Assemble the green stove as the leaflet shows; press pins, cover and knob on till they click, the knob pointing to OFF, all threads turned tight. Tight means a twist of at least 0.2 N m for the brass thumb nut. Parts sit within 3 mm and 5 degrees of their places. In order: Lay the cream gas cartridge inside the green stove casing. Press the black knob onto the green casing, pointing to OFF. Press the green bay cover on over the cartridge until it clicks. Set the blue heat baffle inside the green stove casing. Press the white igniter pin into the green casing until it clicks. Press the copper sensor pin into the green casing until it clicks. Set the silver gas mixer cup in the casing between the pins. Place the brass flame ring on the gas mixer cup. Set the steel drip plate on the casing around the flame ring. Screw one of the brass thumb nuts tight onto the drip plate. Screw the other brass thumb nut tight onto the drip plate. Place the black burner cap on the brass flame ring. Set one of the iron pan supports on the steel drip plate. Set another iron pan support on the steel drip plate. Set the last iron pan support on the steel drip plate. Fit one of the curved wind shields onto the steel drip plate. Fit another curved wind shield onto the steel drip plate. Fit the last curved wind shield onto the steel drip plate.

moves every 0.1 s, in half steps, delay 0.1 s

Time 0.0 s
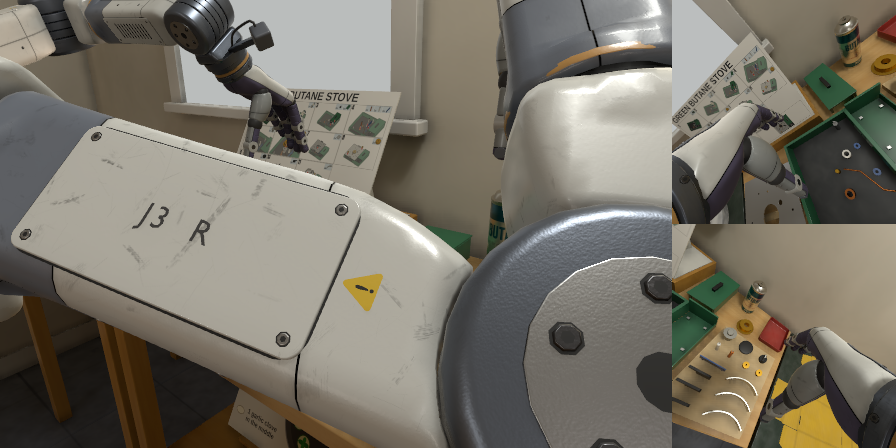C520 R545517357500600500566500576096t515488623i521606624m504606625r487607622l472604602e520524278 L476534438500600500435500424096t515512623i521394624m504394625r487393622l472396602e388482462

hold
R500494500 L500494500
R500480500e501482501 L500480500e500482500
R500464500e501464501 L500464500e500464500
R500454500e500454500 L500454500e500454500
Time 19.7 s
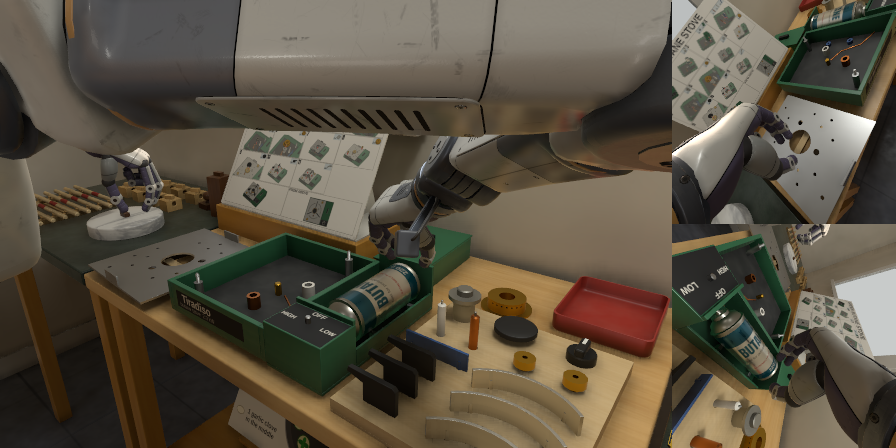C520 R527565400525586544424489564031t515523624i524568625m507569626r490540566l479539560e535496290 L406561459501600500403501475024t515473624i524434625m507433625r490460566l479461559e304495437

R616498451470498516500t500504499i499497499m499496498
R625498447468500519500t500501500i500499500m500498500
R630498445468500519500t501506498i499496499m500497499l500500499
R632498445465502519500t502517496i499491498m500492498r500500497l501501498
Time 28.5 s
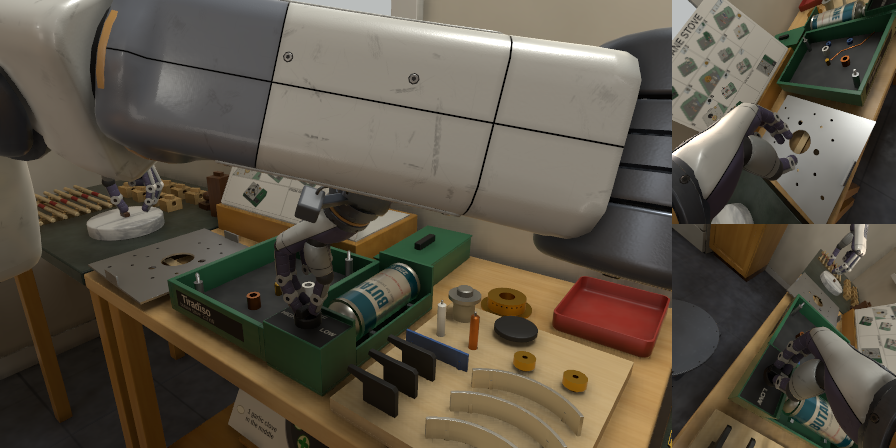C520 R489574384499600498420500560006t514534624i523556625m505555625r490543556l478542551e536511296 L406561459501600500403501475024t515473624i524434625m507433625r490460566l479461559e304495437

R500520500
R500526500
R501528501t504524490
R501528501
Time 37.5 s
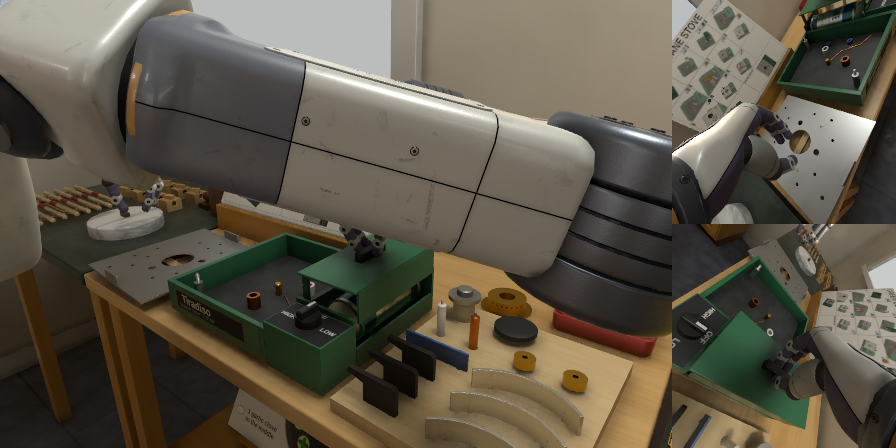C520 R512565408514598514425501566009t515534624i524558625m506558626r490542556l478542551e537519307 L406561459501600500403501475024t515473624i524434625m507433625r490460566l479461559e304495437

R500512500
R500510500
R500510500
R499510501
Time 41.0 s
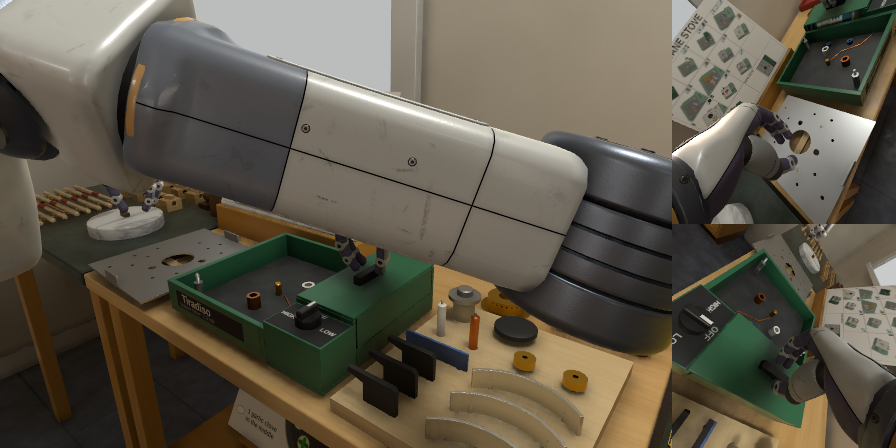C520 R511569408514598514424501565023t515527625i524565625m507566625r490542561l478540554e536521307 L406561459501600500403501475024t515473624i524434625m507433625r490460566l479461559e304495437

R527468464494444506500t500501500l501499505
R539484452492420509500r500500502
R545494443490408507500
R546500442487402507500r500500501
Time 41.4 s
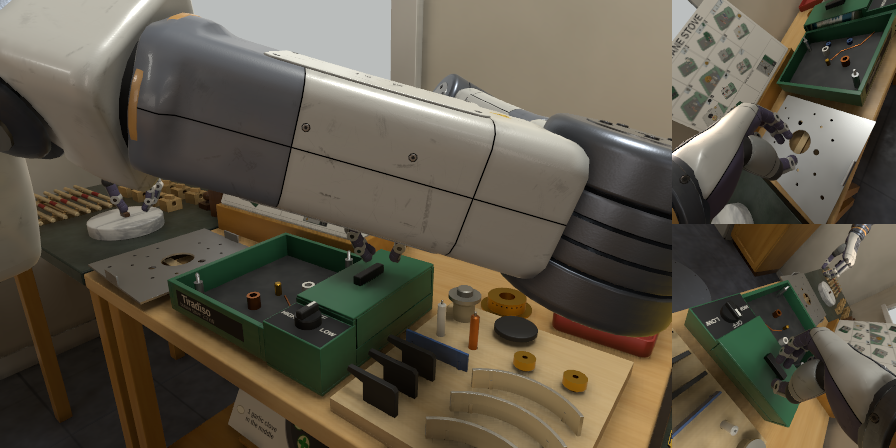C520 R516565401505599514405501532022t515528625i524565625m507566625r490540565l479539559e537520309 L406561459501600500403501475024t515473624i524434625m507433625r490460566l479461559e304495437

R545502440486402506500
R543502442484400502500e503504559
R543504442484400499500e509478551
R542518443486404497500e512462540
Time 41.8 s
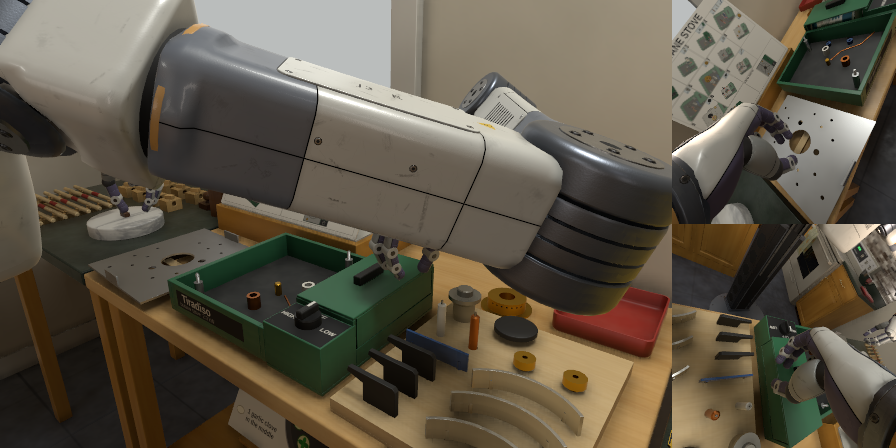C520 R526565388495600505409498459022t515528625i524565625m507566625r490540566l479539559e538521321 L406561459500600500403501475024t515473624i524434625m507433625r490460566l479461559e304495437

R538536450487416496500e512456528
R525556466491444497500e509466520
R513562484494474497500e503486514
R504546496e500500508
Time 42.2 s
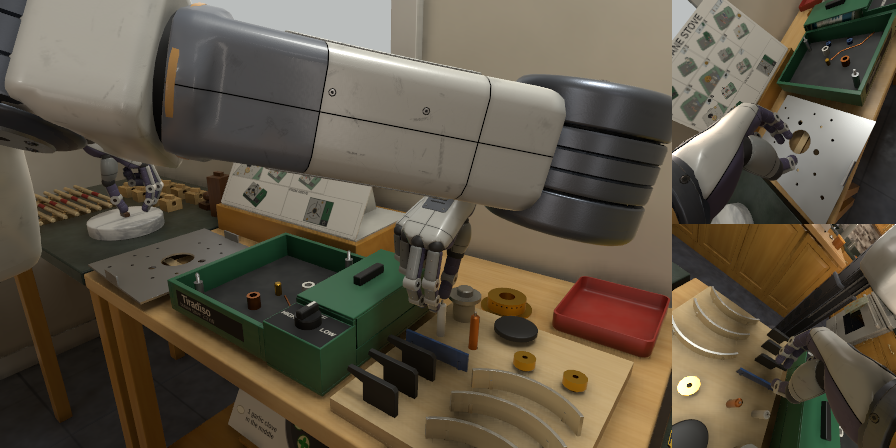C520 R531573381496600498432496427022t515528625i524565625m507566625r490540566l479539559e539515324 L406561459501600500403501475024t515473624i524434625m507433625r490460566l479461559e304495437

hold
hold
R499498499
hold
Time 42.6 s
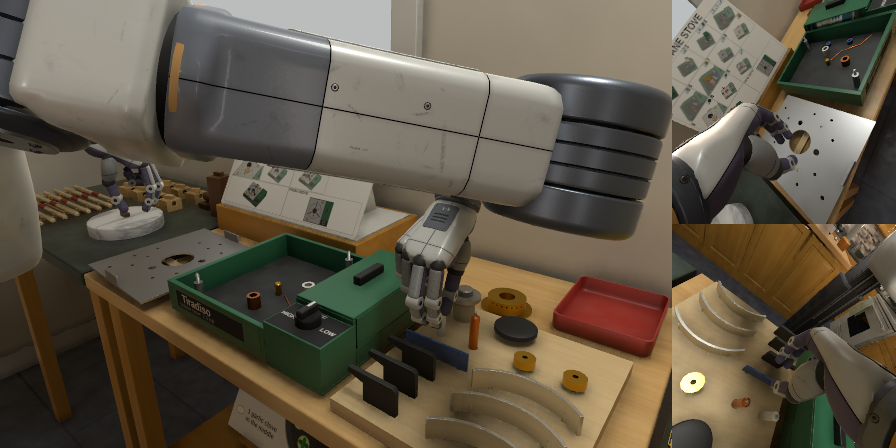C520 R532577381497600497433496426022t515528625i524565625m507566625r490540566l479539559e539515325 L406561459501600500403501475024t515473624i524434625m507433625r490460566l479461559e304495437

R500512500t500504500i500497501m500496501
R499536501
R499552501t500502500i500498500m500499500
R499554501t501508498i500496499m499496498
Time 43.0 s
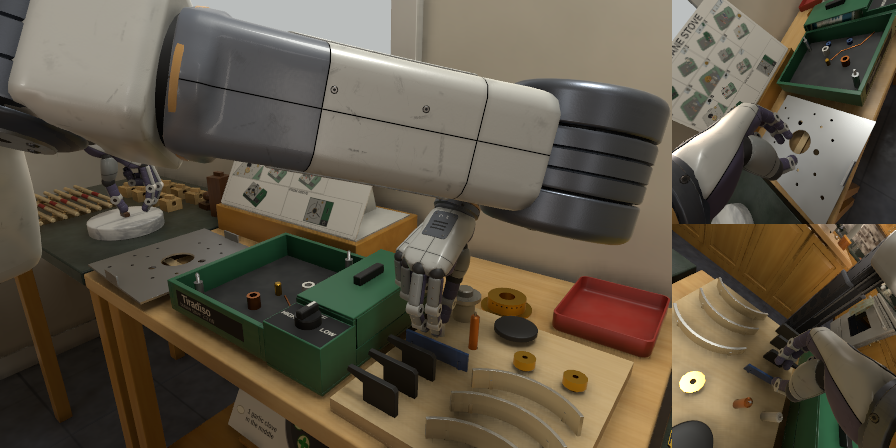C520 R531581380497600497433496426016t515531625i524563626m507562626r490540566l479539559e539516326 L406561459501600500403501475024t515473624i524434625m507433625r490460566l479461559e304495437

R499538501t500501500i500499500m500499500
R500520500i500499500m500499500
hold
hold
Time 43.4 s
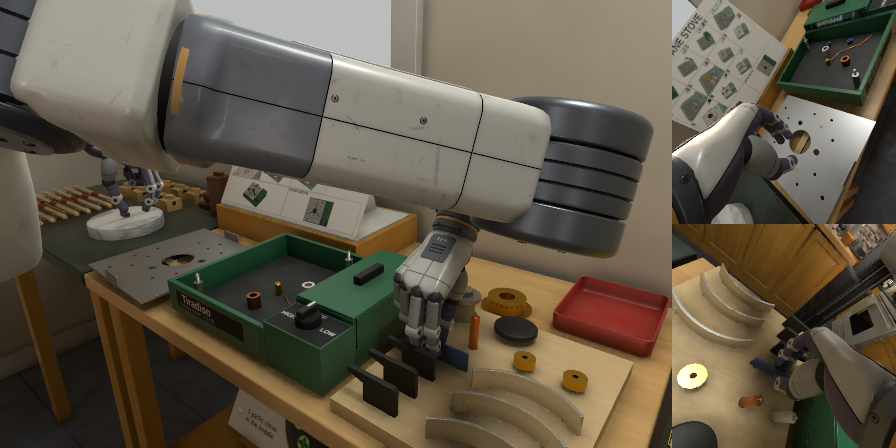C520 R531587381497600497433496426013t515533624i524561625m507561625r490540566l479539559e538519327 L406561459501600500403501475024t515473624i524434625m507433625r490460566l479461559e304495437

hold
hold
Rt500505500i500495500m500495500
hold
Rt500506500i500495500m500495500
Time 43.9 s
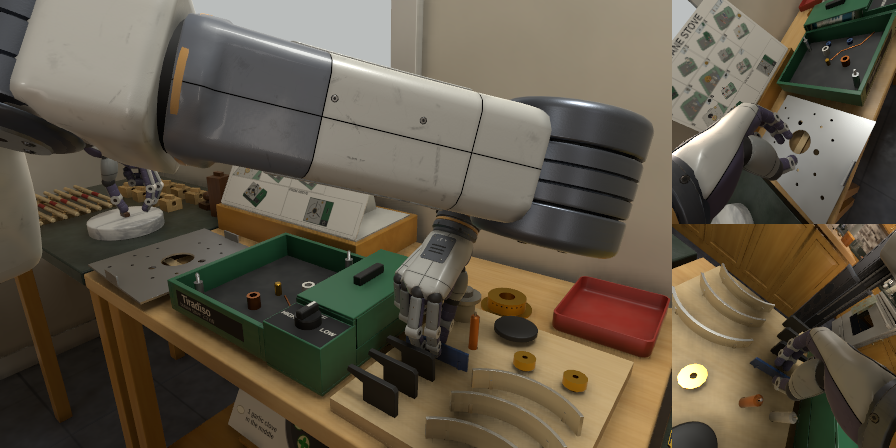C520 R531587381497600497433496426012t515533625i524560625m507561625r490540566l479539559e538519327 L406561459501600500403501475024t515473624i524434625m507433625r490460566l479461559e304495437

Rt500505500i500495500m500495500
Rt500505500i500495500m500495500
Rt500501500i500495500m500495500
Rt501508497i499498498m499498498
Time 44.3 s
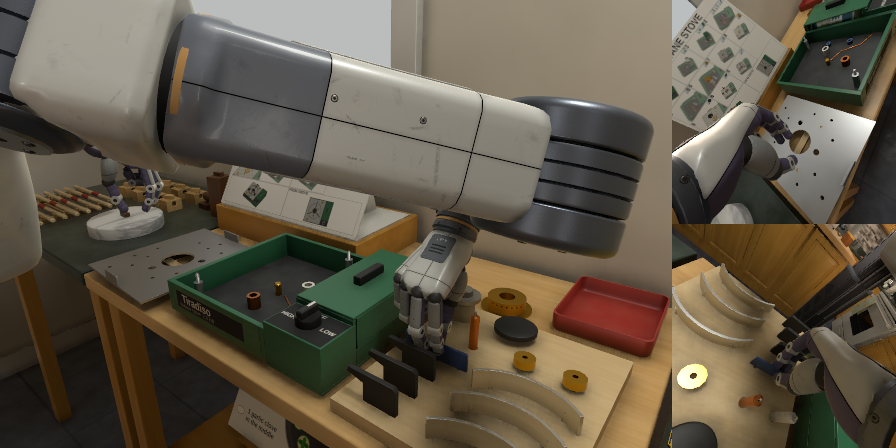C520 R531587381497600497433496426001t515538625i524554626m507555626r490540566l479539559e538519327 L406561459501600500403501475024t515473624i524434625m507433625r490460566l479461559e304495437

Rt502515494i498496497m499496497r500500497l500500498
Rt502522492i498494497m499494496
Rt502518493i498492497l501500497
R497496500m500492496r500500497l501501497
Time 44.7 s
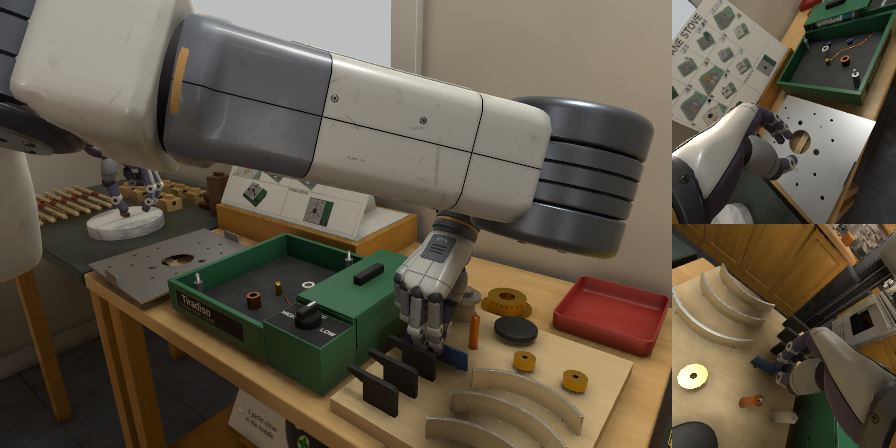C520 R531587381497600497433496426000t515541624i524555625m506555625r490540563l479539558e538519327 L406561459501600500403501475024t515473624i524434625m507433625r490460566l479461559e304495437

R497472500
R500440500r500500497l500500498
R500408500r500500497l500500498
R494390506500508500500e511450491
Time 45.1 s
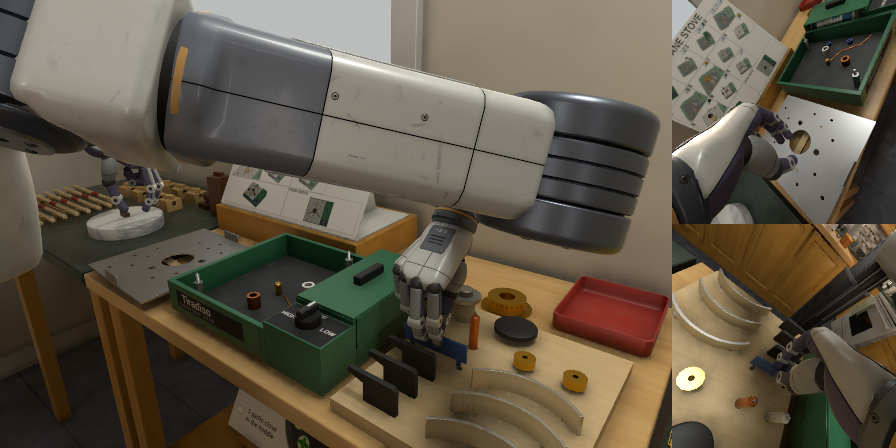C520 R531582381497600497433496426000t515541624i524555625m507555625r490540561l479540555e538518326 L406561459501600500403501475024t515473624i524434625m507433625r490460566l479461559e304495437

R472400526500530500500r500501497l500501498e508456500
R447422549500558500500e506468506
R424456566499578501500
R414482576500590503500r499501499l500501499
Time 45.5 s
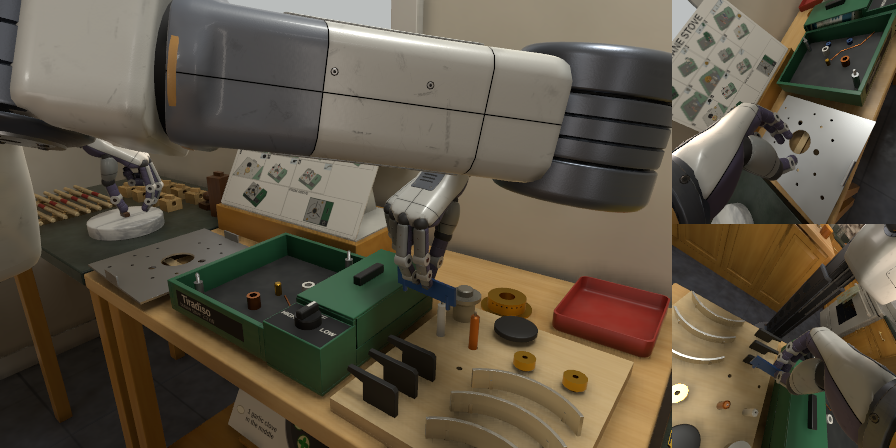C520 R526563385497600498420496440000t515541624i524555625m507555625r491541558l479540553e540510325 L406561459501600500403501475024t515473624i524434625m507433625r490460566l479461559e304495437

R410498580501596501500
R410500580501596501500
R409500579501596501500r500501499l500501499
R412502579501596501500
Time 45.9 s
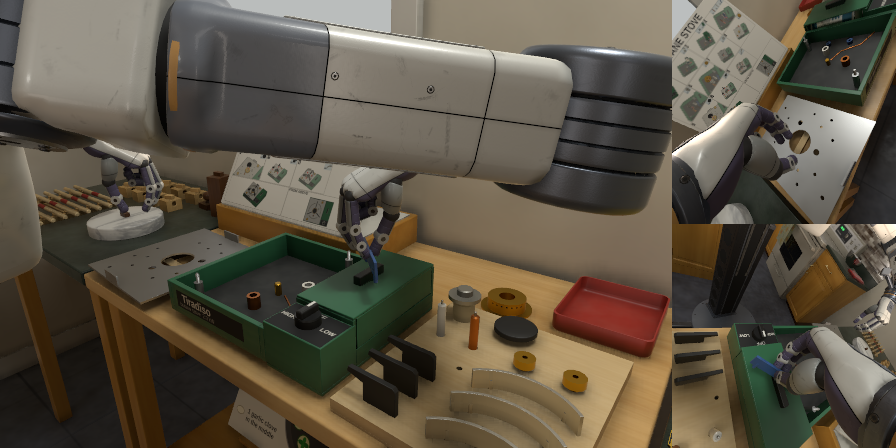C520 R509561400496600499400496497000t515541624i524555625m507555625r490542557l478541552e540511325 L406561459501600500403501475024t515473624i524434625m507433625r490460566l479461559e304495437

R414516576501594501500
R421532569503584500500
R445560547504556501500
R472582526504528501500
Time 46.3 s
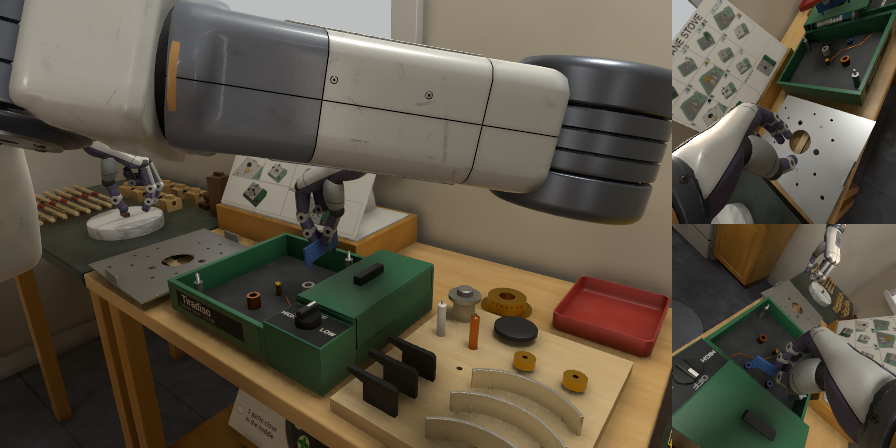C520 R492564414497600501417497555000t515541624i524555625m507555625r490542556l478542551e540513325 L406561459501600500403501475024t515473624i524434625m507433625r490460566l479461559e304495437

R492588509
R499576501
R500544500
R500518500
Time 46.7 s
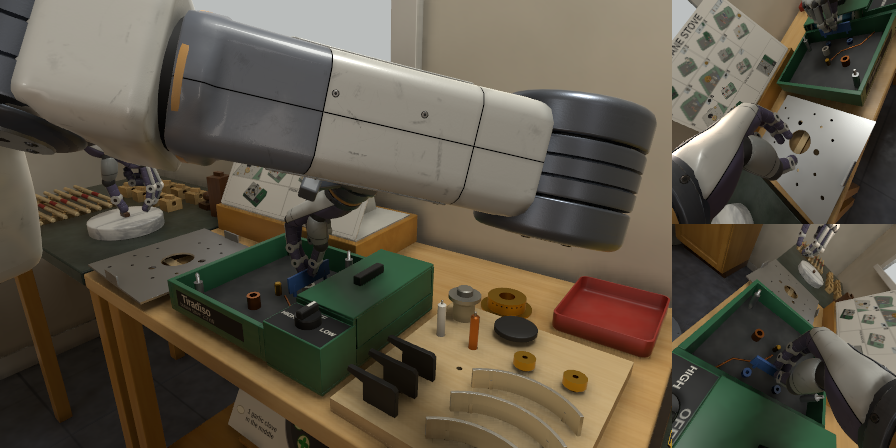C520 R489579417496600503424495565000t515541624i524555625m507555625r490542556l478542551e538519327 L406561459501600500403501475024t515473624i524434625m507433625r490460566l479461559e304495437

hold
hold
R501500499
R503502497503502503500
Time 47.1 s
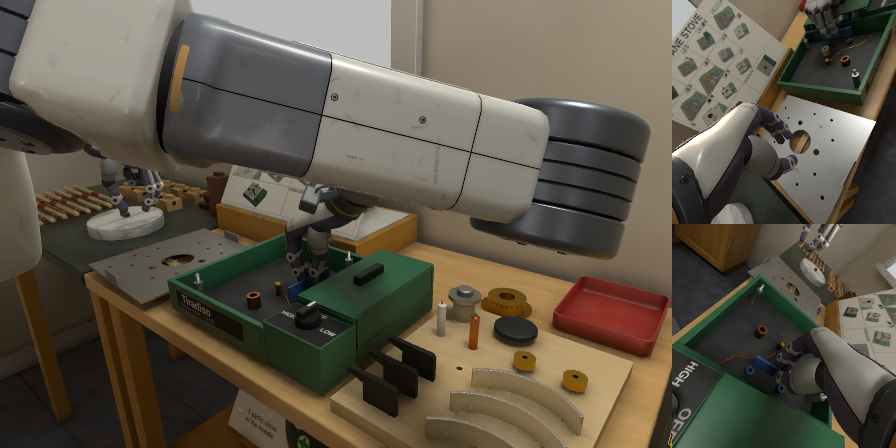C520 R489581418497600503424495565000t515541624i524555625m507555625r490542556l478542551e538520327 L406561459501600500403501475024t515473624i524434625m507433625r490460566l479461559e304495437

R504504496504502504500
R506506494506500506500
R506506494506500506500t501516494m498491495r500501500
R504508496
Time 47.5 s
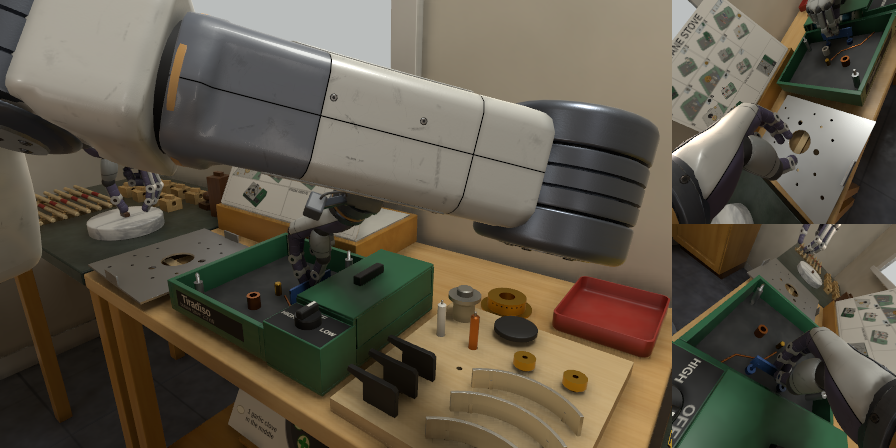C520 R489582417494600506425491565000t515541624i524555625m507555625r490542556l478542551e538520325 L406561459501600500403501475024t515473624i524434625m507433625r490460566l479461559e304495437

R501510499
R499510501
R499510501
R500510500
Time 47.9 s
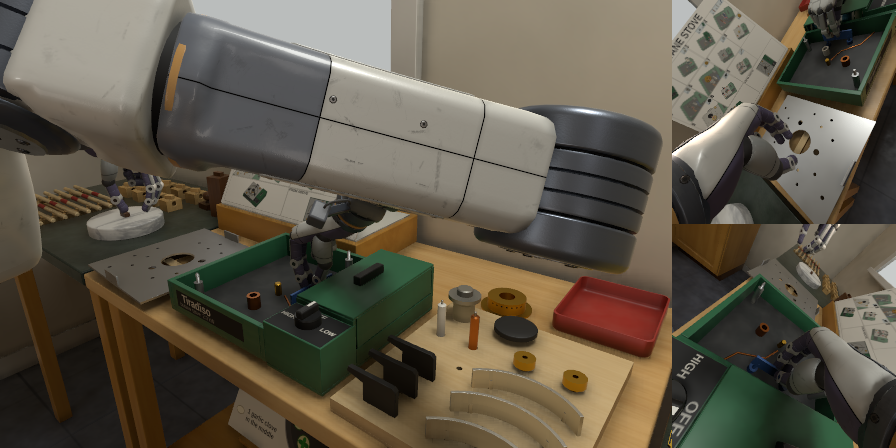C520 R489584417493599507425490565000t515541624i523555625m505554625r490543556l478542551e538521324 L406561459501600500403501475024t515473624i524434625m507433625r490460566l479461559e304495437

R501510499
R500510500
R500510500
hold
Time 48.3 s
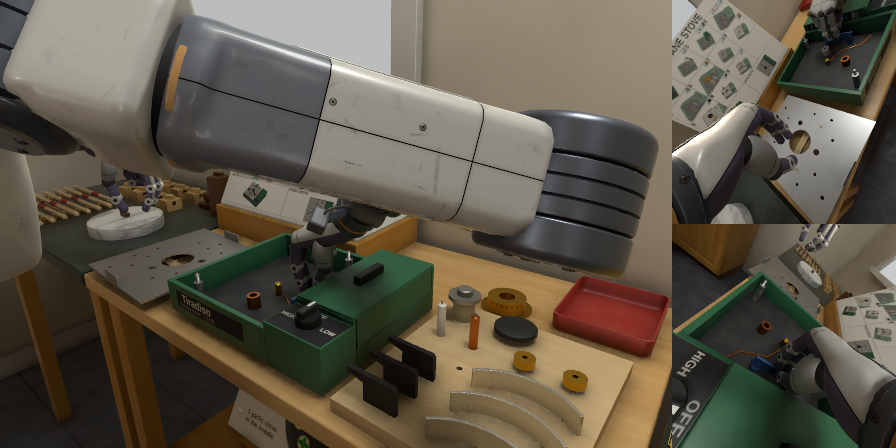C520 R489586417493599507425490565000t515541624i523555625m505554625r490543556l478542551e537521324 L406561459501600500403501475024t515473624i524434625m507433625r490460566l479461559e304495437

hold
R500504500t501512495i499493497m500494497
R499504501t500504499i500498499m500498499
Rt500499500i500501500m500501500
R500500500t500497500i500504500m500503500
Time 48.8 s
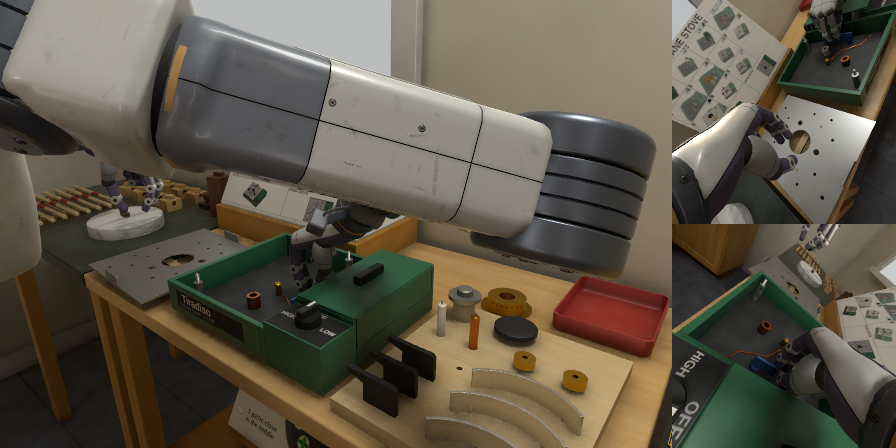C520 R489586417493599507425490565000t514539624i524555625m505555625r490543556l478542551e537522324 L406561459501600500403501475024t515473624i524434625m507433625r490460566l479461559e304495437

R500484500t500496500i500505500m500505500
R500462500t500494500i500505500m500506500r500498503l501498502
R500440500t501496500i500503500m501503500r500497504l500499503e507474496
R500432500r500498506l500499504e508468494
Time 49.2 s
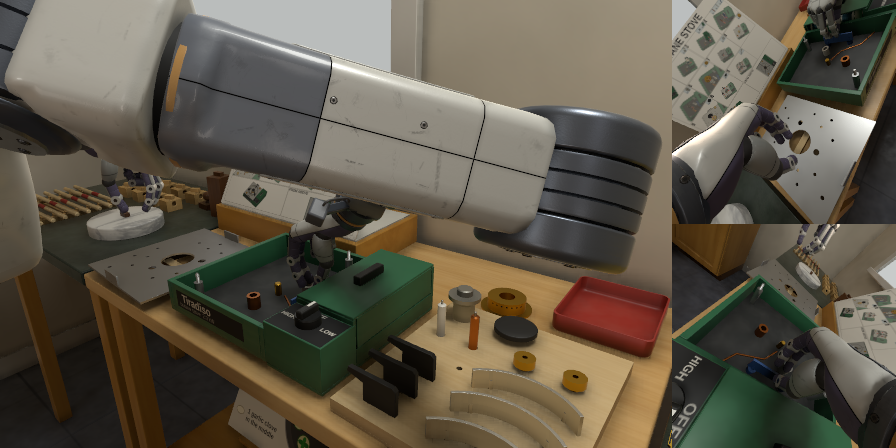C520 R489581417493599507425490565010t514534625i524560625m505560625r490542557l478541552e538521324 L406561459501600500403501475024t515473624i524434625m507433625r490460566l479461559e304495437

R500434500r500499504l500499503
R500444500l501497504
R500466500r500500502l501498503
Rr500500502l501500504
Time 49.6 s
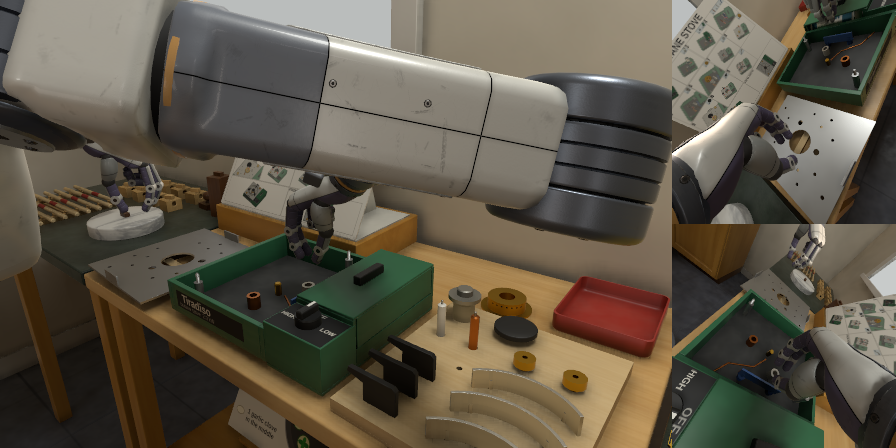C520 R489569417493599507425490565012t515533624i524560625m506560625r490540562l479539557e539515323 L406561459501600500403501475024t515473624i524434625m507433625r490460566l479461559e304494437

Rr500500502l500500502
Rr500500502
Rr500500502l500500501
Rt500499500i500502501
Rt499489502i499513503m499494496
Rt499473503i497529503m499482476
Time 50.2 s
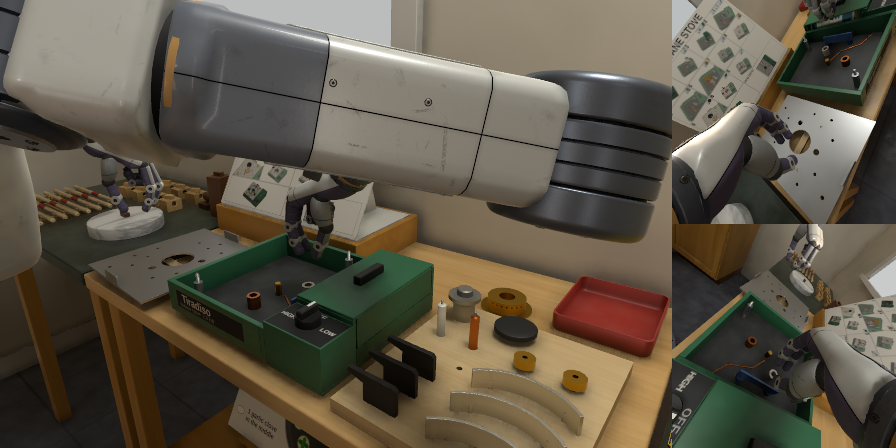C520 R489569417493599507425490565012t515533624i524561625m506560625r490540566l479539560e539515323 L406561459501600500403501475024t515473624i524434625m507433625r490460566l479461559e304494437

Rt500461500i494538499m499484461
Rt501465496i495532495m501492459
Ri494518495m501499475
hold
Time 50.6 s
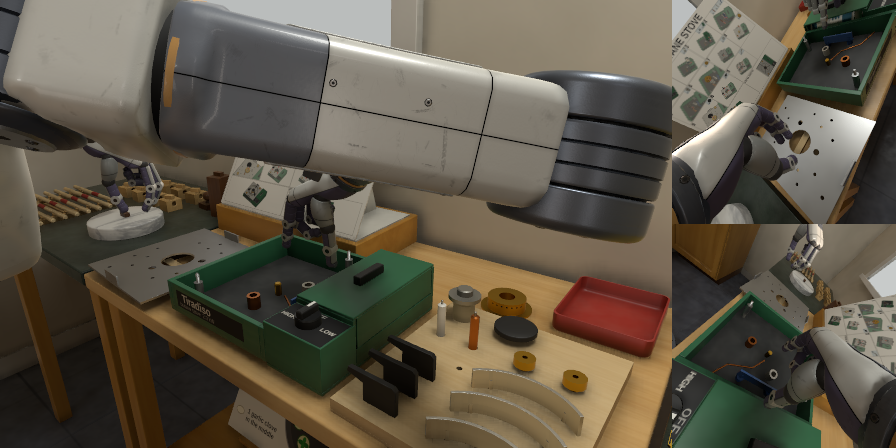C520 R489569417493599507425490565058t515498626i519598626m505543587r490540566l479539560e539515323 L406561459501600500403501475024t515473624i524434625m507433625r490460566l479461559e304494437

Rm500500495
R500498500
Rt500501501i500499501
R507498496500502500500t500518501i500488501
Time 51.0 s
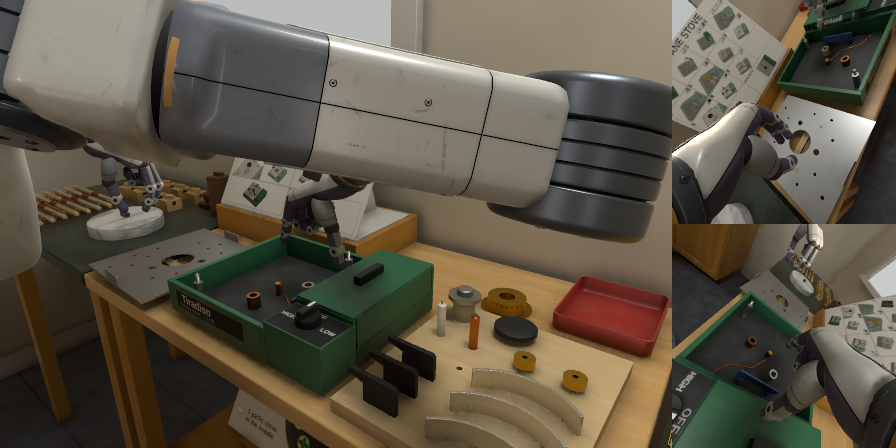C520 R489569417493599507425490565071t515488623i515604624m506543575r490540566l479539560e539515323 L406561459501600500403501475024t515473624i524434625m507433625r490460566l479461559e304494437

R523500489500506500500
R532500484499510499500i500486500
R538502481499512499500t500512500i500488500
R541502481499514499500t500515500i500487500
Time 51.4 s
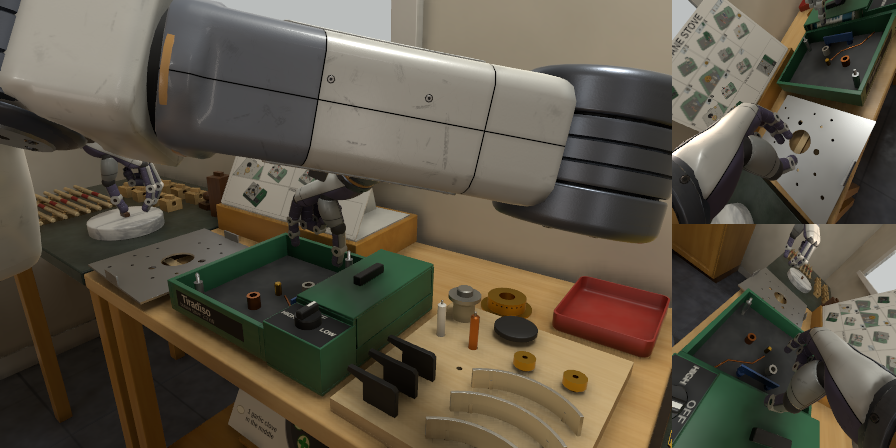C520 R493568415493600507427490568047t515505624i515591625m506543574r490540566l479539560e539514320 L406561459501600500403501475024t515473624i524434625m507433625r490460566l479461559e304494437

R546500478497516497500t500515500i500487500
R552500476497518497500t500511500i500488500
R554500474497518497500t500508500i500488500
R556500474497518497500t500497500i500499500
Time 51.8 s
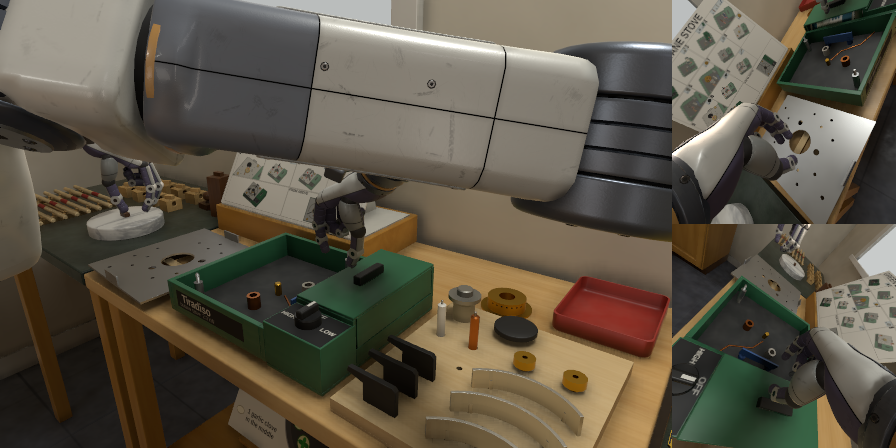C520 R503569410496600506436493576022t515522624i515574625m506543574r490540566l479539560e539510311 L406561459501600500403501475024t515473624i524434625m507433625r490460566l479461559e304494437

R556500474496518499500t500503499i500494499m500500499r500500499l500500499
R555500473496518499500t500503500i500496500m501500500r499500500
R555500473496518499500t500503500i500496500m500500501
R556500474497518497500t500503500i500498500m500500501r500500501
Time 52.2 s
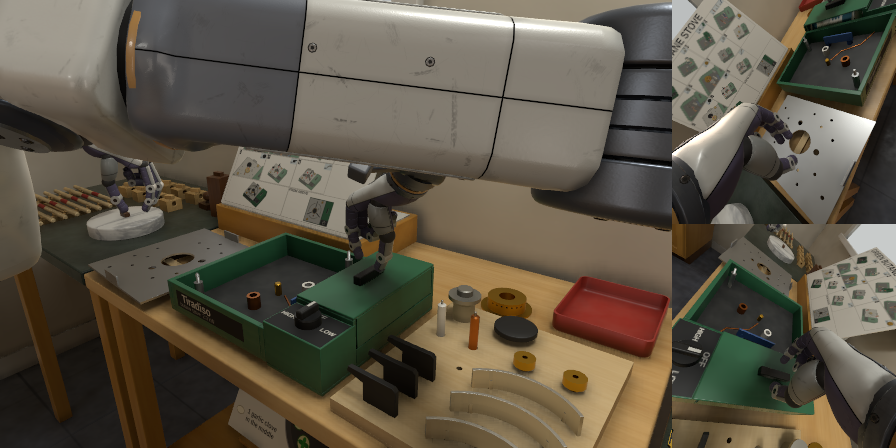C520 R513569406497600504444495583017t515524624i516568625m506543574r490540565l479539559e539507306 L406561459501600500403501475024t515473624i524434625m507433625r490460566l479461559e304494437

R555500476497518497500i500497500
R554500474497518497500t501508498i501491498m500500498r500500498l501500499
R552500476496516499500t500501500i500498500m500500499r500500499l501500500
R552502476497516500500t500507499i500493498m500500498r500500498l500500499
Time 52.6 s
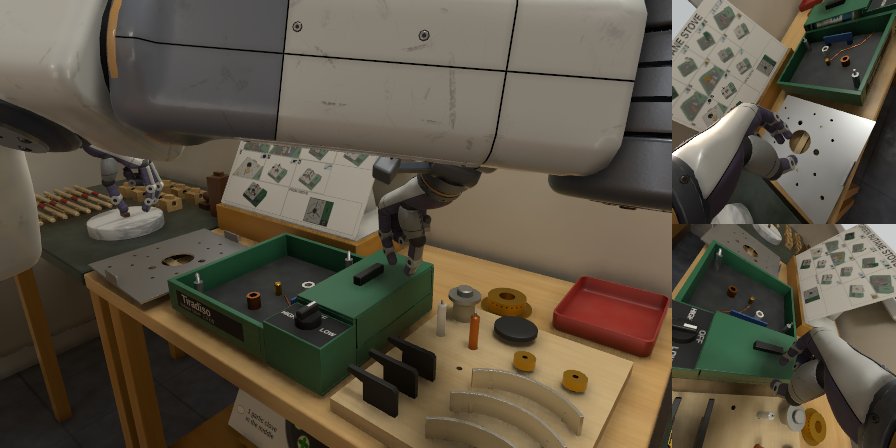C520 R524569401499600502455497589011t516527624i516564625m506543574r490540566l479539559e538504300 L406561459501600500403501475024t515473624i524434625m507433625r490460566l479461559e304494437

R549502478497516500500t499499501i499501501m500500501r500500501l500500501
R541508481499514499500t499498501i499504501
R527514487499508499500
R517520491499506499500
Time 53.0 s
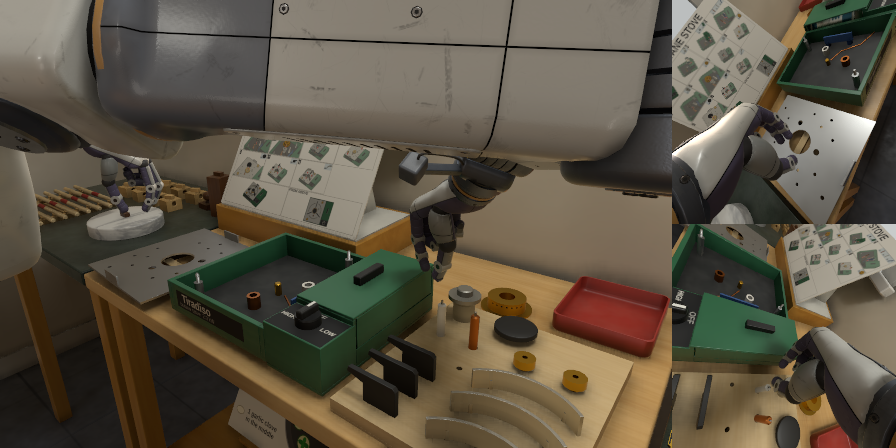C520 R533569397500600501464499593008t515530624i515562625m506543574r490540566l479539559e537501296 L406561459501600500403501475024t515473624i524434625m507433625r490460566l479461559e304494437

R514520494499504499500i500502500
R513516496499504499500
hold
R501502499
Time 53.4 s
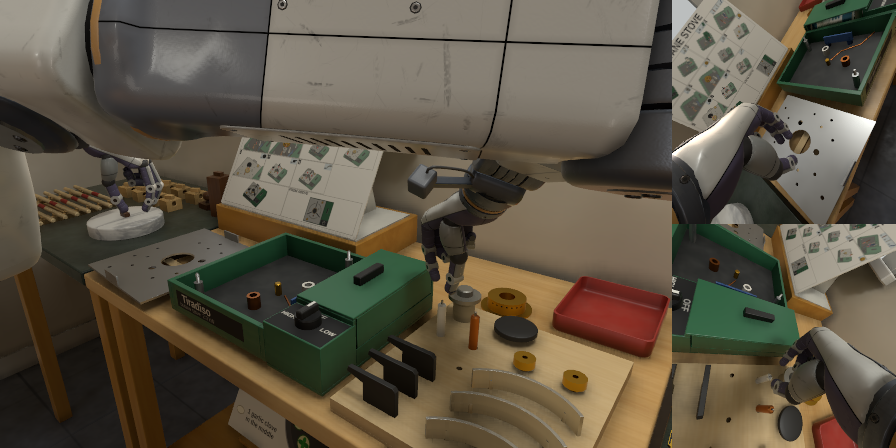C520 R536573395500600500468500595012t515527624i515566625m506543574r490540566l479539559e537502296 L406561459501600500403501475024t515473624i524434625m507433625r490460566l479461559e304494437

hold
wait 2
R500504500
R500522500
R500544500
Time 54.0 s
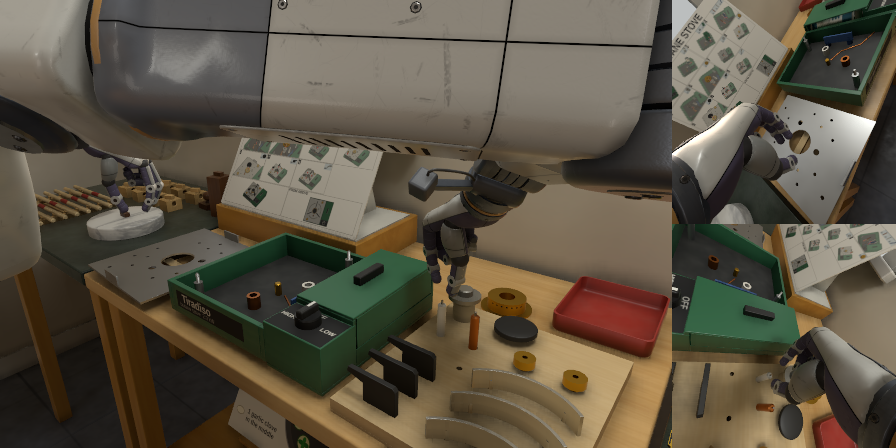C520 R537574395500600500468500595012t515527624i515566625m506543574r490540566l479539559e537502296 L406561459501600500403501475024t515473624i524434625m507433625r490460566l479461559e304494437

R500554500499498501500
R500548500
R500528500
R500512500
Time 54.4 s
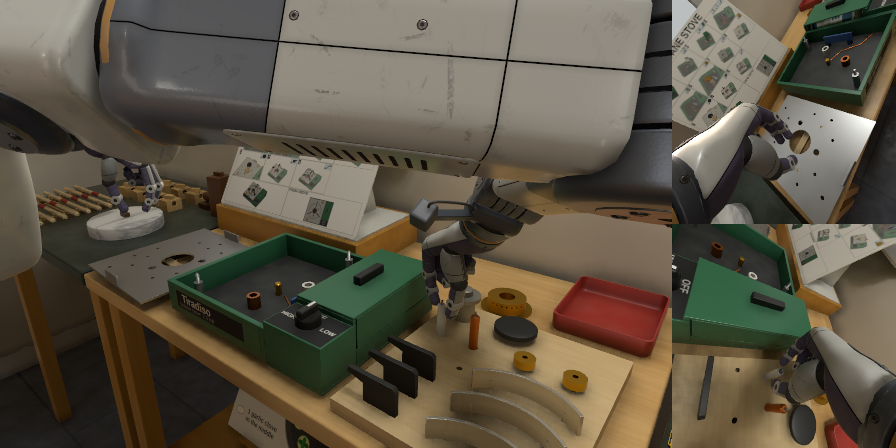C520 R537583395500600499467501594012t515527624i515566625m506543574r490540566l479539559e537505298 L406561459501600500403501475024t515473624i524434625m507433625r490460566l479461559e304494437

hold
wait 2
Rt500505500i500495500
hold
Rt500505500i500495500
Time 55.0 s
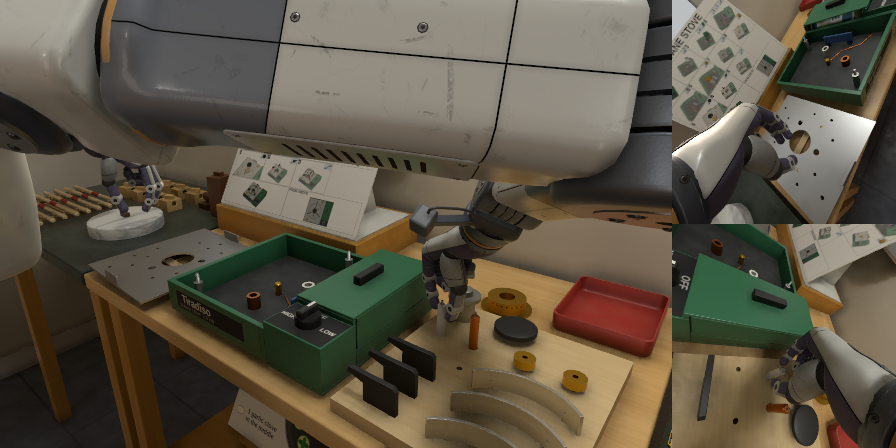C520 R537584395500600499467501594011t515528624i515565625m506543574r490540566l479539559e538505298 L406561459501600500403501475024t515473624i524434625m507433625r490460566l479461559e304494437

Rt500504500i500495500
Rt500504500i501495500
Rt500504500i501495500
Rt500501500i500497500
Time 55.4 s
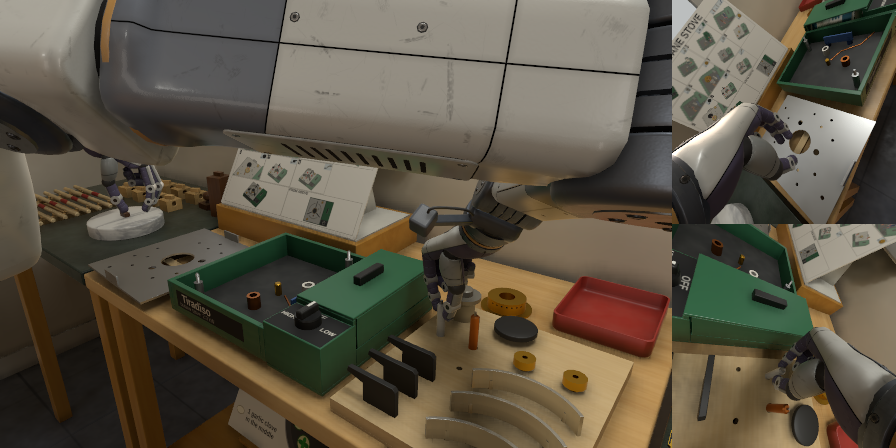C520 R536584395500600499467501594002t515534624i516559626m506543574r490540566l479539559e538505298 L406561459501600500403501475024t515473624i524434625m507433625r490460566l479461559e304494437

Rt501505498i501494498m500500499r500500499l500500499
Rt501510496i502490496m500500497r500500497l500500498
Rt501514495i502487495l501500497
Rm500500497r500500497
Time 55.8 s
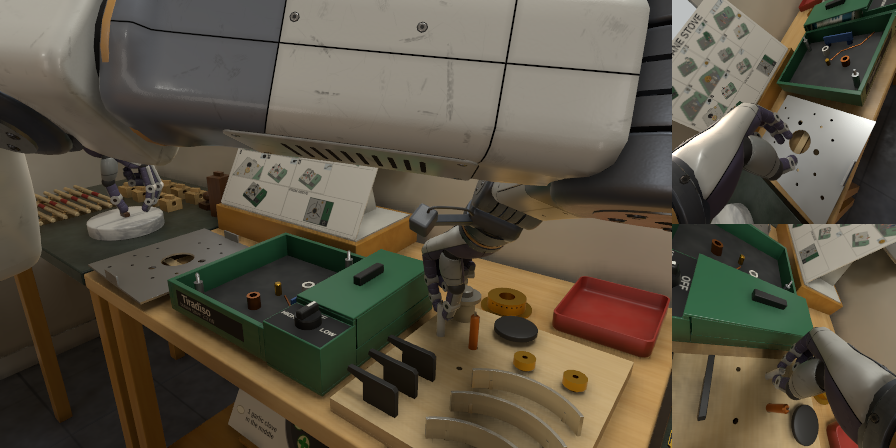C520 R536583395500600499467501594001t515535624i516557625m506543573r490540565l478539559e538505298 L406561459501600500403501475024t515473624i524434625m507433625r490460566l479461559e304494437

Rt501514496i502487495m500500497r500500497l501501497
R500486500m500500497
R500460500i502486495m500500497r500500497l500500498
R500430500t502514495m500500497r500501497l500500498
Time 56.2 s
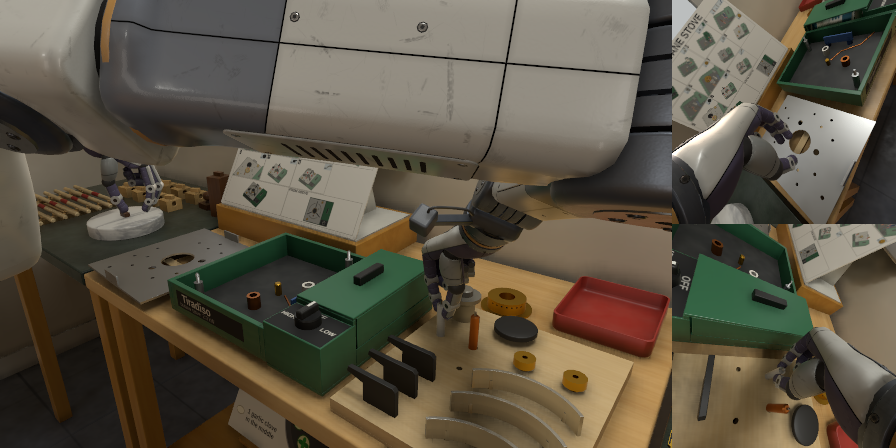C520 R536582395500600499467501594000t515536624i516557625m506544569r490540561l479540555e537504298 L406561459501600500403501475024t515473624i524434625m507433625r490460566l479461559e304494437

R500404500t502515495m500500497l500500498
R487394507i503485494m500500497r500501497l500501498
R468396521m500500497l500501498
R442420541t502516494r500501498
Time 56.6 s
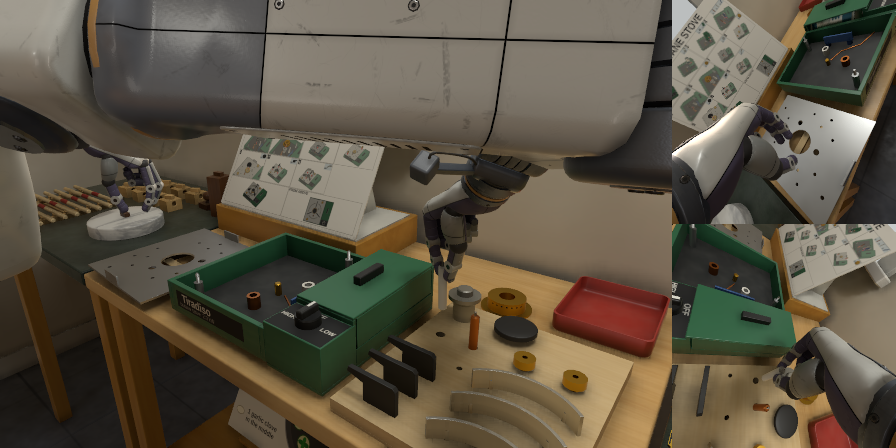C520 R536566395500600499467501594000t515536624i516557625m507544566r490541558l479540553e537500295 L406561459501600500403501475024t515473624i524434625m507433625r490460566l479461559e304494437

R417456559i502484493m500501498l500501499e515516545
R400484570r500501499l500501499e518522565
R393498574r499501499e516530580
R392500576t503517494i503483493
